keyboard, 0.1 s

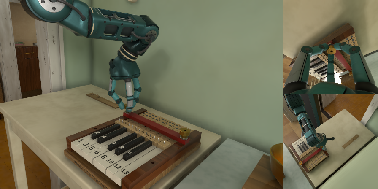R -30 267 645, 12 99 -3, 96 -12 -25, 20, tips 0 -17 152, 16 9 152, -17 10 152. Base. Camera 358, 2 33 94, 100 -6 0

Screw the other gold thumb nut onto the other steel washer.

> e11 x15
